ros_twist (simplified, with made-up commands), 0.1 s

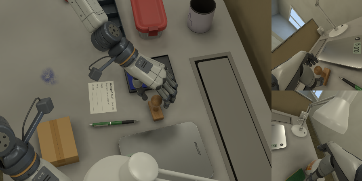R 509 9 235, 0 0 -100, 100 0 0, 96, tips 15 -12 123, 21 106 124, 4 106 125, -13 107 122, -28 104 102. L 485 400 69, 27 2 -96, -96 -10 -27, 52, tips 15 -13 124, 21 -80 125, 4 -80 125, -12 -81 122, -27 -83 109. Camera 783 -170 1103, -29 46 -84, 84 55 1

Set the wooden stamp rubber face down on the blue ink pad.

right_twist: {linear: {x: 0.000, y: 0.000, z: 0.000}, angular: {x: 0.00, y: 0.00, z: 0.00}}
right_gripper: {position: 0.096}
right_thumb: {thumb_x: 0.000, thumb_y: 0.000, thumb_z: 0.000}
right_index: {index_x: 0.000, index_y: 0.000, index_z: 0.000}
right_middle: {middle_x: 0.000, middle_y: 0.000, middle_z: 0.000}
right_ring: {ring_x: 0.000, ring_y: 0.000, ring_z: 0.000}
right_little: {little_x: 0.000, little_y: 0.000, little_z: 0.000}
left_twist: {linear: {x: 0.000, y: 0.000, z: 0.000}, angular: {x: 0.00, y: 0.00, z: 0.00}}
left_gripper: {position: 0.049}
left_thumb: {thumb_x: -0.001, thumb_y: -0.033, thumb_z: 0.000}
left_index: {index_x: 0.001, index_y: 0.033, index_z: 0.000}
left_middle: {middle_x: 0.000, middle_y: 0.024, middle_z: -0.001}
left_ring: {ring_x: 0.000, ring_y: 0.025, ring_z: 0.000}
left_little: {little_x: 0.000, little_y: 0.030, little_z: 0.000}
